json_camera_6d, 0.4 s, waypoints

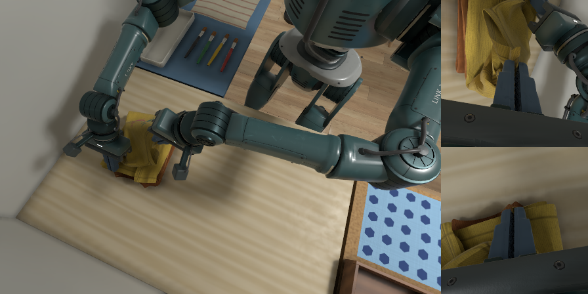R -312 55 645, -19 69 69, -92 -38 13, 3. L -149 -21 538, -64 9 76, -70 -47 -54, 3. Base. Camera 684, 1 -38 -93
{"right": {"position": [-0.312, 0.055, 0.645], "rotation": [-0.350, 0.613, -0.708, -0.918, -0.376, 0.128], "gripper": 0.003}, "left": {"position": [-0.149, -0.021, 0.538], "rotation": [-0.309, 0.878, -0.366, -0.701, -0.470, -0.537], "gripper": 0.003}, "base": [0.000, 0.000, 0.000]}

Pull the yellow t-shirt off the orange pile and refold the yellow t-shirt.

{"right": {"position": [-0.314, 0.055, 0.645], "rotation": [-0.353, 0.612, -0.708, -0.918, -0.373, 0.135], "gripper": 0.007}, "left": {"position": [-0.149, -0.020, 0.538], "rotation": [-0.309, 0.878, -0.365, -0.702, -0.470, -0.536], "gripper": 0.000}, "base": [0.000, 0.000, 0.000]}
